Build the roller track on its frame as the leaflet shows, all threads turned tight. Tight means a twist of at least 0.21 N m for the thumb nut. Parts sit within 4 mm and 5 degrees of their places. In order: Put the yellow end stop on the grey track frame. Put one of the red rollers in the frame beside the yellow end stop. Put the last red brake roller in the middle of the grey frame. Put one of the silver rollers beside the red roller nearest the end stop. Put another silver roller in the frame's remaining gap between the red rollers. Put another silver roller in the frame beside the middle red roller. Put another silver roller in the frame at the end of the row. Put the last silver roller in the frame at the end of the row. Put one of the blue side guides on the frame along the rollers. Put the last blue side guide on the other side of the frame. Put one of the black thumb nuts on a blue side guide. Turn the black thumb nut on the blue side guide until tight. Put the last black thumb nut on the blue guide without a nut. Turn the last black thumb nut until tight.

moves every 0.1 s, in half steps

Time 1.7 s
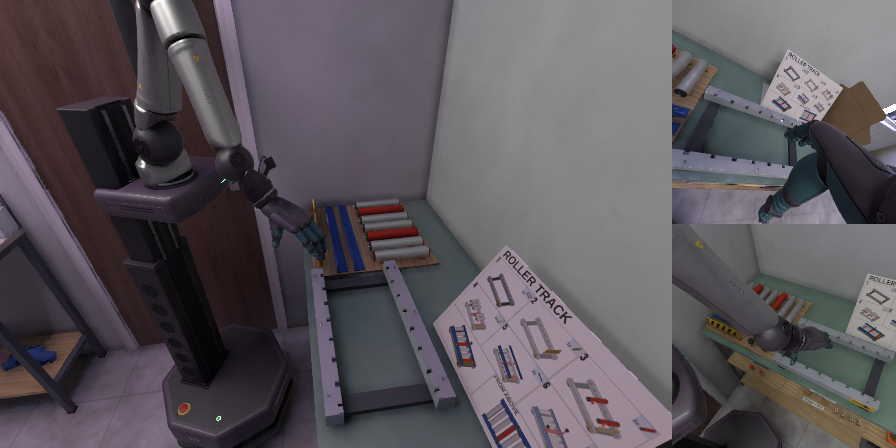C533 R469612402500600500597500476096t515488623i521606624m504606625r487607622l472604602e412483438

R498498500
B502499505
B508497517
R498500500 B515495534
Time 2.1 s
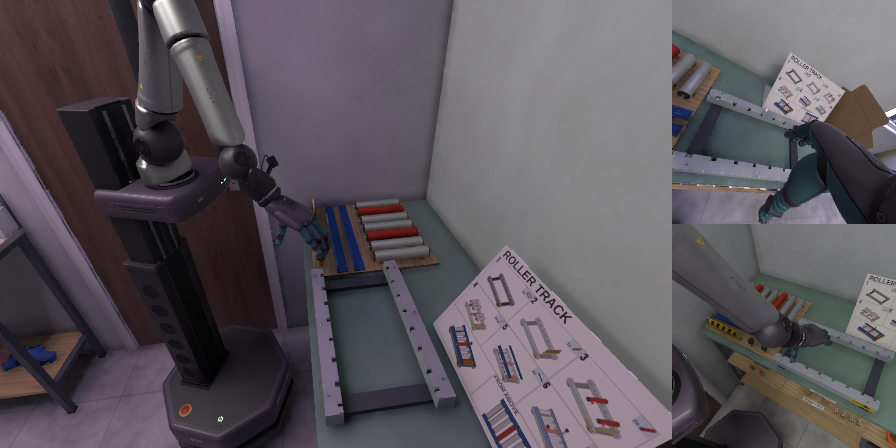C533 R470611404500600500598500478096t515488623i521606624m504606625r487607622l472604602e414483438

B522493549
B527492560
B529492566
B529492567
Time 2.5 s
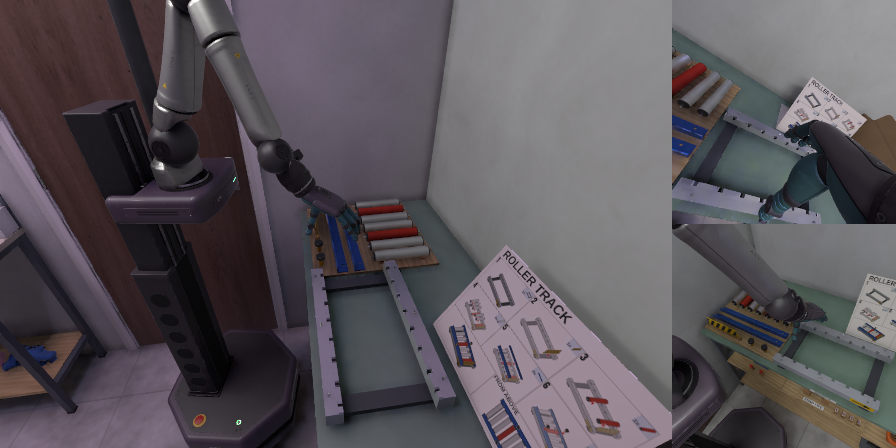C533 R490612420500600500600500498096t515488623i521606624m504606625r487607622l472604602e426483441

B528492563
B524492554
B518494542
B511496527
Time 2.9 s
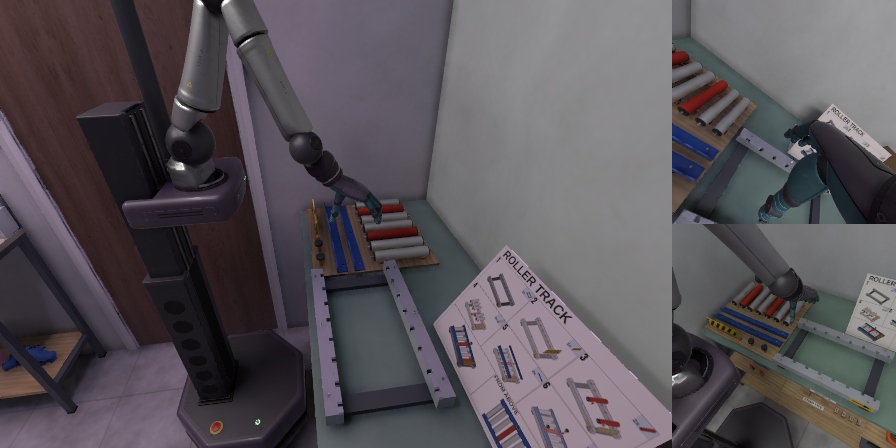C533 R503612435500600500599500513096t515488623i521606624m504606625r487607622l472604602e437483447

hold
hold
B500500500
R500504500
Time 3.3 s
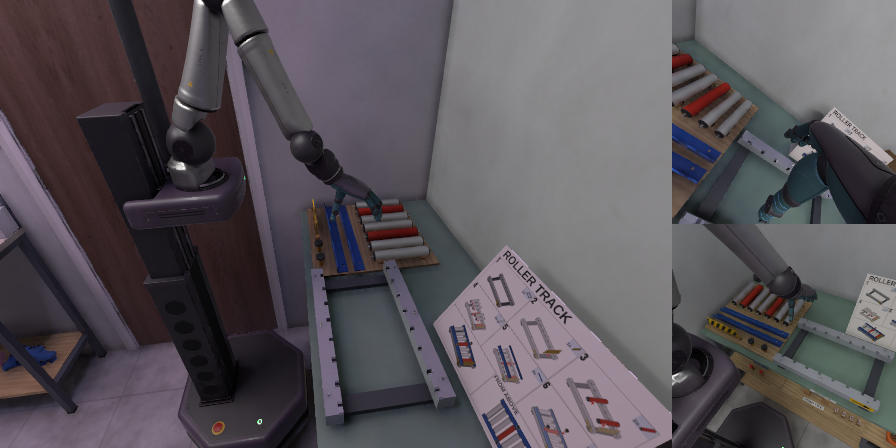C533 R503611436500600500599500514096t515488623i521606624m504606625r487607622l472604602e438483447

R503514499e502514501
R500528500e500530500
R496544500e500544500
R496558500e508556502
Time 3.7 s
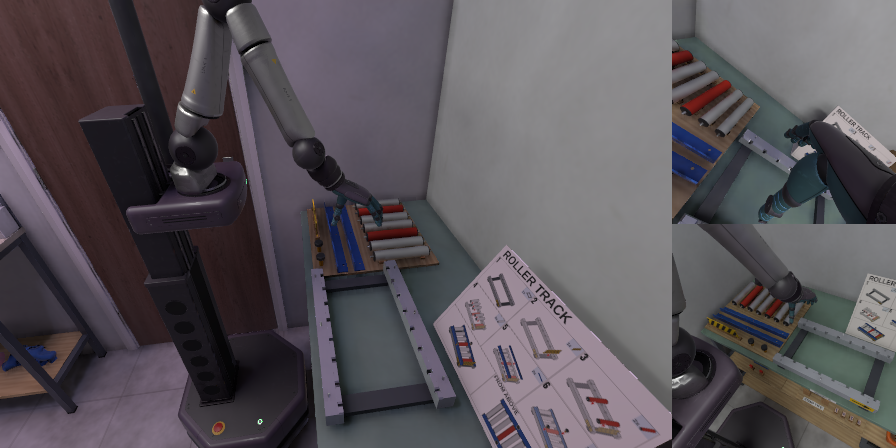C533 R504616436500600500599500514096t515488623i521606624m504606625r487607622l472604602e439487448

R498564499e512560503
R498562499e509560501
R498556499e503556499
R497552498e500554500
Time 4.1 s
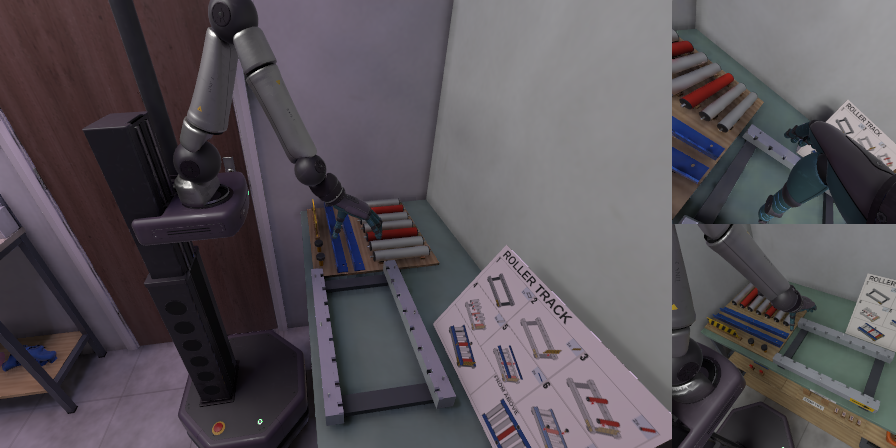C533 R504627436500600500599500514096t515488623i521606624m504606625r487607622l472604602e441497448

R497552498e500554500
R498552499e500554500
R498554499e500554500
R498552499e500554500
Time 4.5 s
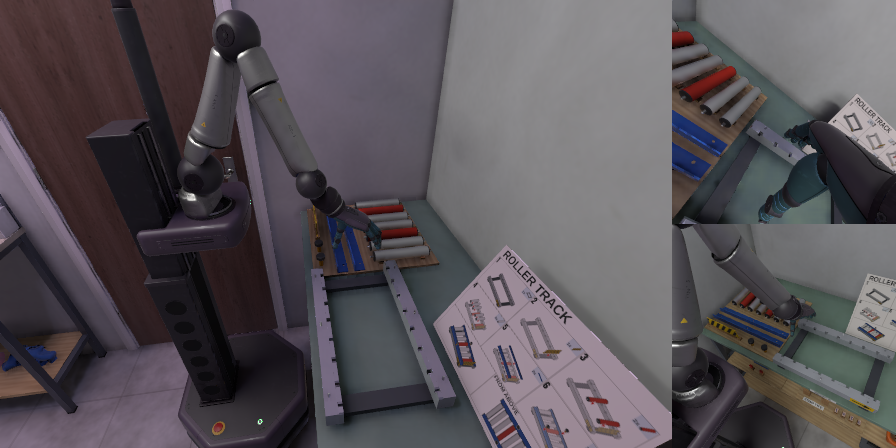C533 R504636436500600500599500514096t515488623i521606624m504606625r487607622l472604602e441506448

R498550499e498552499
R498550499e497552501
R498546499e492550498
R498538499e485546498
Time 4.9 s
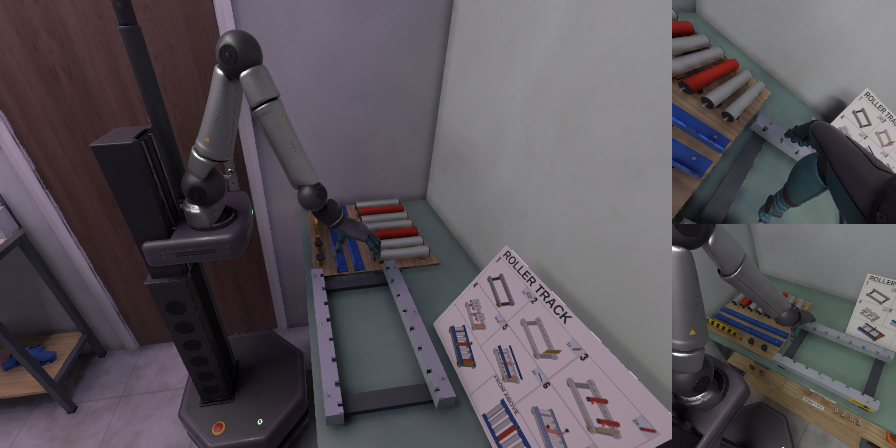C533 R504645436500600500599500514096t515488623i521606624m504606625r487607622l472604602e440515448

R498524499e486530496
Re491516499
hold
hold
hold
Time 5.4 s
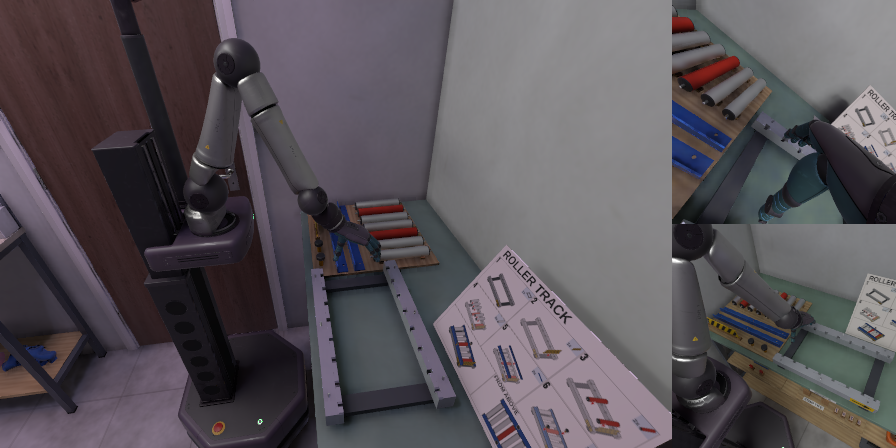C533 R504647436500600500599500514096t515488623i521606624m504606625r487607622l472604602e438518447

E496499
E477494
E447486
E413476
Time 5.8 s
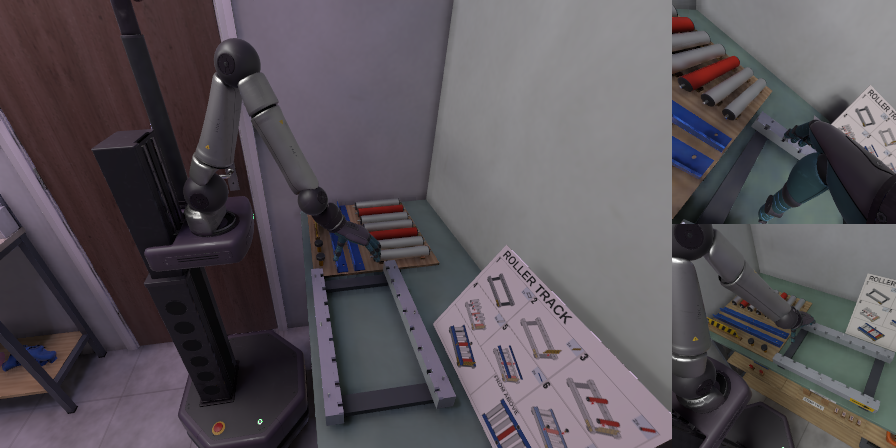C533 R504647436500600500599500514096t515488623i521606624m504606625r487607622l472604602e439518447

E386469
E374466
E380468
E402474
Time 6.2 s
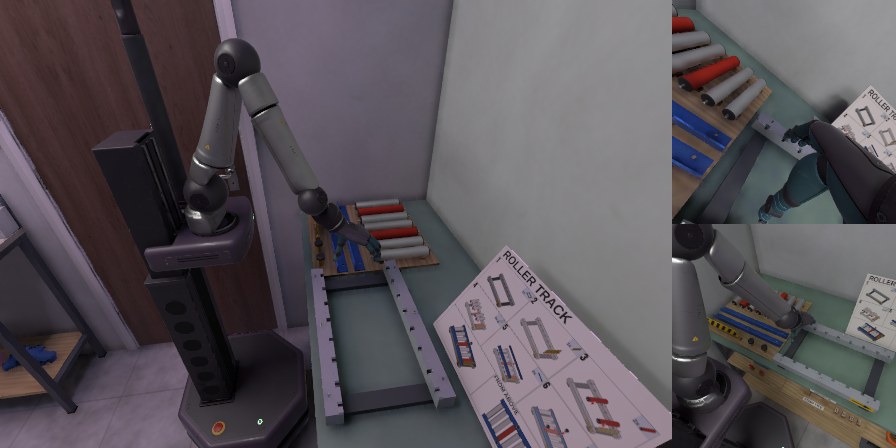C533 R504647436500600500599500514096t515488623i521606624m504606625r487607622l472604602e439519447

E436483
hold
hold
hold
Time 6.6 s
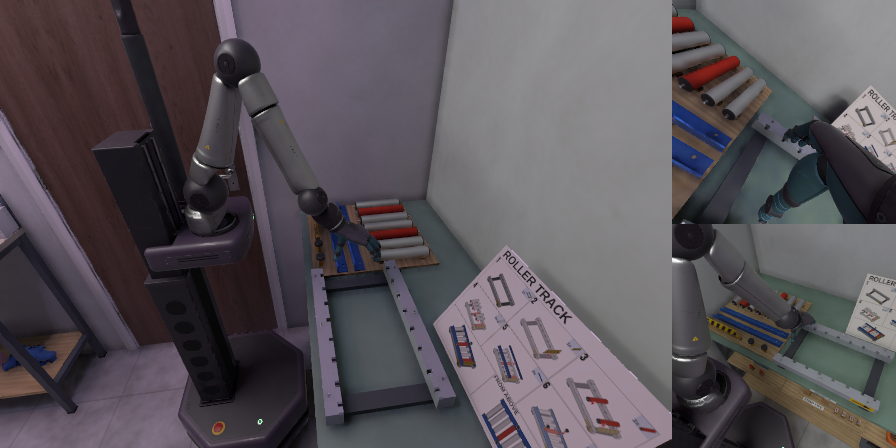C533 R504647436500600500599500514096t515488623i521606624m504606625r487607622l472604602e439519447

hold
R498498499
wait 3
Ri501500500m501500500r500484501l500495502
Ri502500500r500456492l502471507
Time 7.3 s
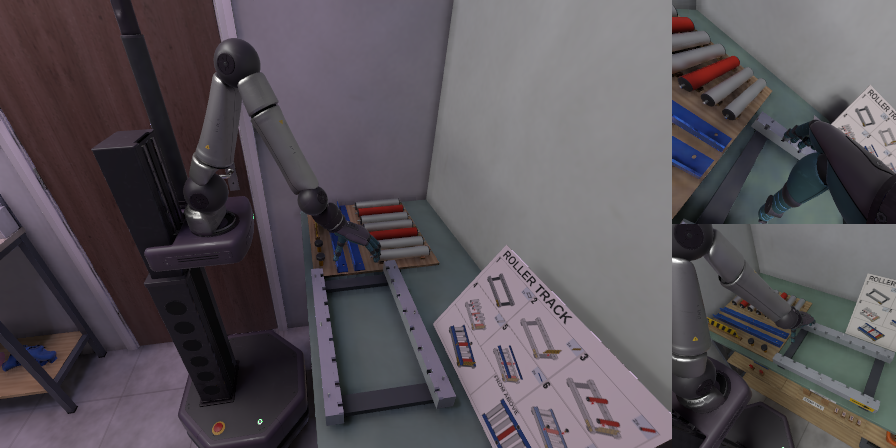C533 R504647436500600500599500514096t515488623i522605624m505606625r487595623l472600604e438518447

Ri502500500m502500500r502439465l506443491
Rr503455448l507443463
Rl504470455
Rl500494469
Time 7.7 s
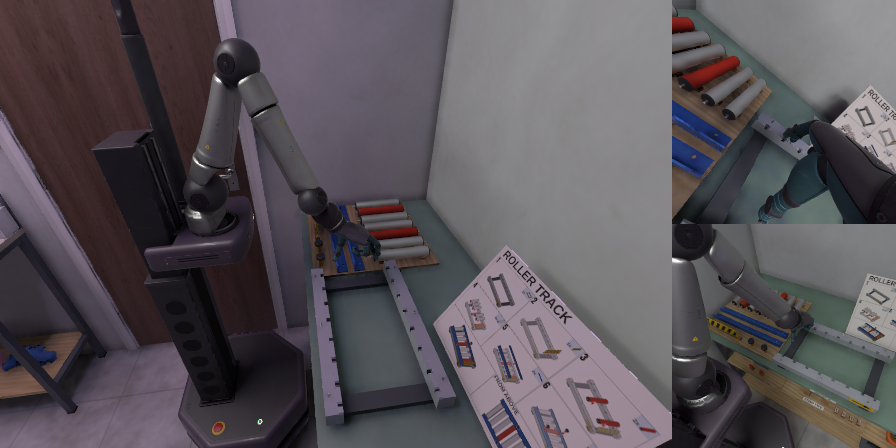C533 R504647436500600500599500514096t515488623i523606624m506606625r490540571l478538567e438518447

Rl500500491
R498500501t500503501i500496501m500496500r500501496l501501496
R493500512t500512501i500485501m500488500
R486500531m500488500l500501498
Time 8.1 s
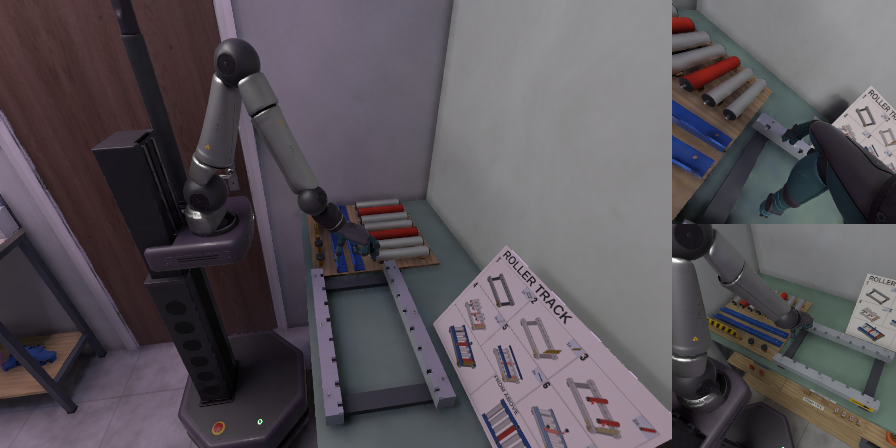C533 R504647436500600500599500514092t515493624i523598626m506601625r490540567l479539560e438518448

R475500559t500512500i501489500m500488500r500500499
R465500587t500511500i501489500m500488500
R456502608t500513500i500489500m500488500
R451504620t500513500i500489500m500488500
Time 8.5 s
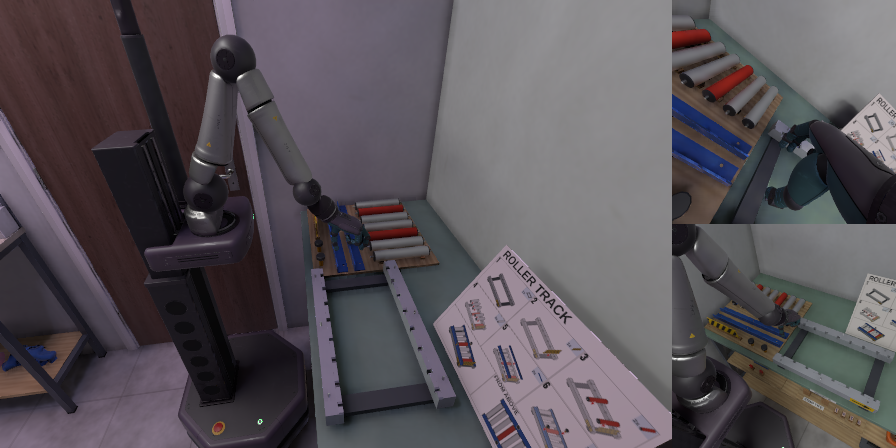C533 R498647451500600500599500514056t515511624i524580626m506583625r490540566l478539560e435517454

R449504625t500511500i500488500m500488500
R447504626t500510500i500488500m500488500
R447502626t500509500i500494500m500489500
R447502628t500509500i500495500m500495500
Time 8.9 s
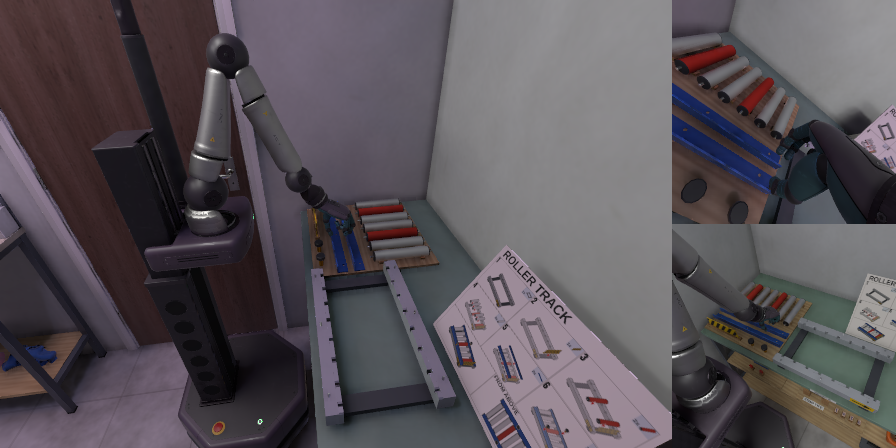C533 R490648472500600500599500514030t515523624i524568626m506568626r490540566l478539560e427517468

R450502629t500503500m500496500
R448504629t500504500
R450502629t500504499i499496499m500496499r500500499l500500499
R448502629t500502500i500499500m500499500r499500500
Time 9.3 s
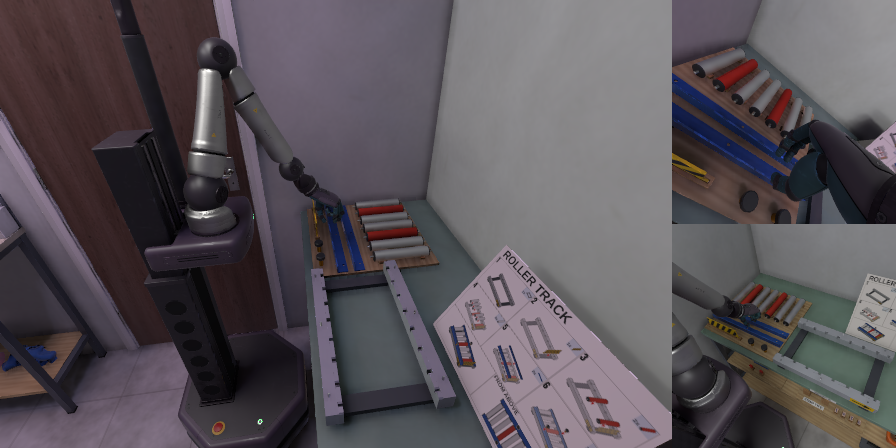C533 R482649493499600499599501514021t515529624i523564625m506564625r490540566l478539559e415519485

R448502629r499500500
R448502629m500501500r500500501l501500500
R448504629r501500500
R448506629
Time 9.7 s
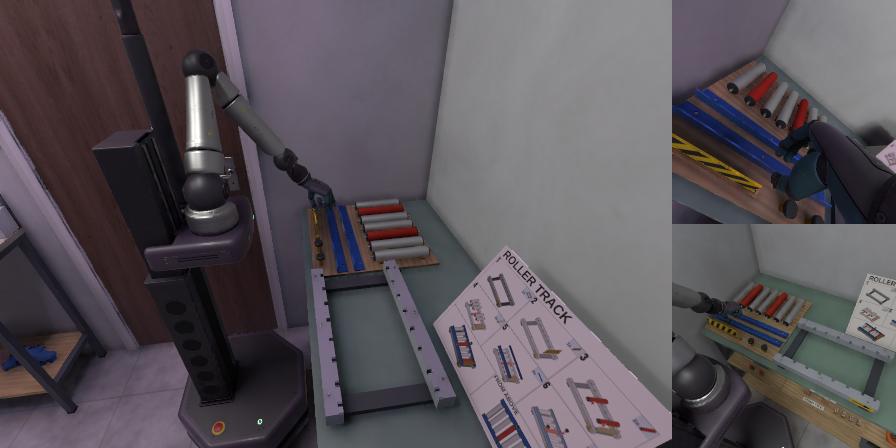C533 R474649515499600500599501514022t515528625i524565626m506565625r490540566l479539559e397526499

R451514625
R454526615
R466538585
R478546552
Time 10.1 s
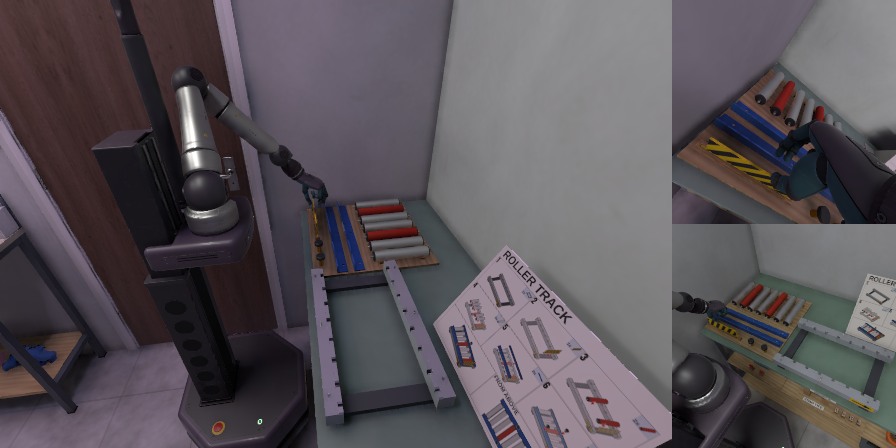C533 R467654532500600499599500514022t515528625i524565626m506565625r491540566l479539559e382537509

R490536522
hold
R498508501
hold
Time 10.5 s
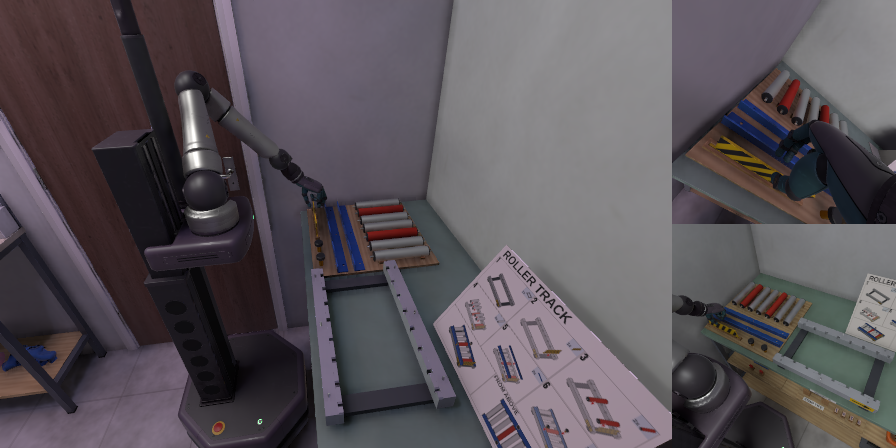C533 R466658534500600500599501514022t515528625i524565626m506565625r491540566l479539559e382541512

hold
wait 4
R501496496
hold
hold
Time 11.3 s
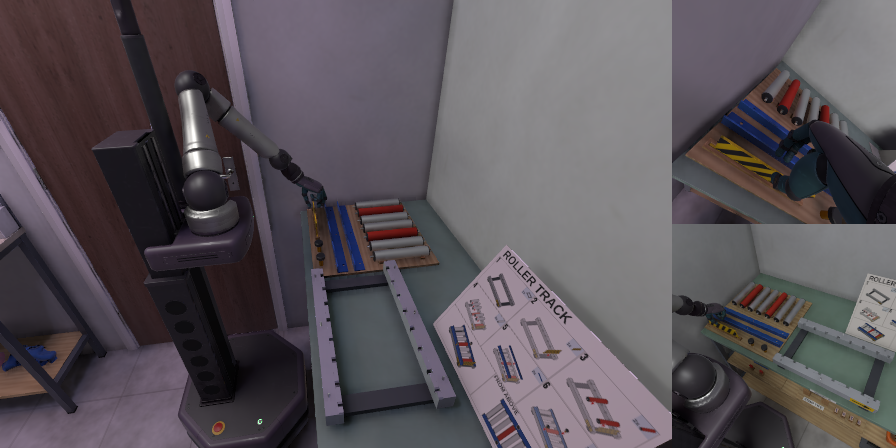C533 R466657534500600500599500514022t515528625i524565626m506565625r491540566l479539559e382541512

hold
hold
R499512498500502500500t500503500i500498500
R498526499t501509498i499495499m500497499r499500499l500500499
R497546497501502498500t500504499i500497499m500498500r499500500l500499500
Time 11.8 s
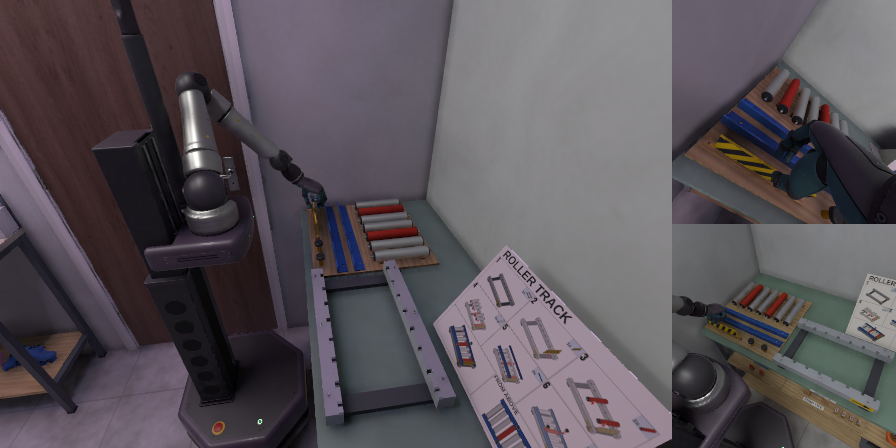C533 R466659534500600500599500513017t515532624i524563625m506564625r490540566l479539559e382542513

R497556497t501510497i499494498m500495498r500500498l500500499
R497554497t500499500i500499500m501500500r500500501l500500501
R498542499t500504499i500498500m500498500r500501498l500500499
R499526498t499498502i501499501m500498501r500500501l500500501
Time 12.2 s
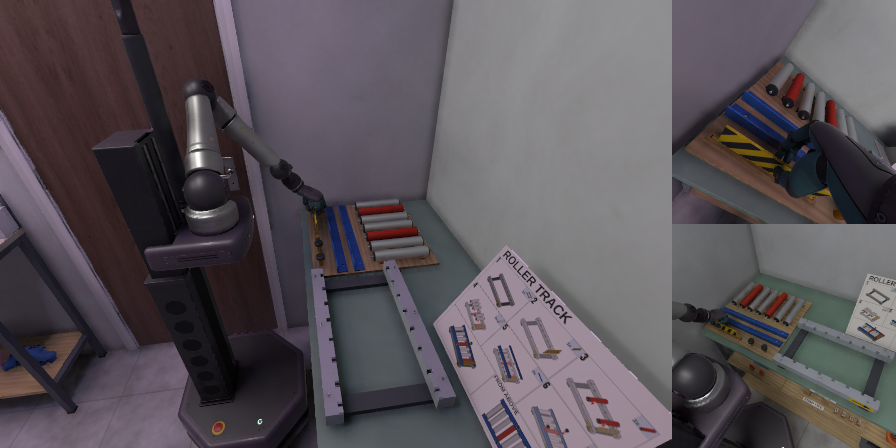C533 R466668534501600500599499513009t516536623i523559625m506562624r490540565l479539559e384547518

R499514496i500498501m500497501
R499506498t499500502i500497501m500497501
Rt500504500i500495500m500496500
Rt500505500i500494500m500495500
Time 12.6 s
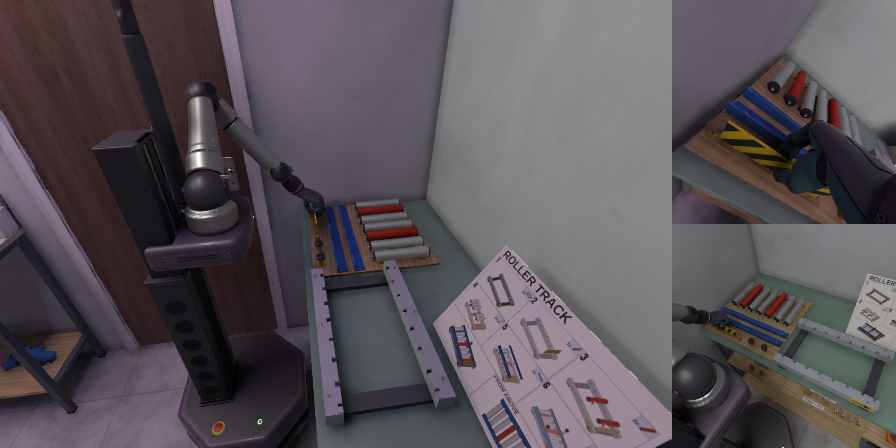C533 R466670534501600500599499513005t515537625i524556626m506557625r490540566l478539560e385549519

Rt500506500i500495500m500495500
Rt500500499i500499499m500495500
Rt501507498i499495498m500498499
Rt502515494i498491496m499495496r500500498l501500498
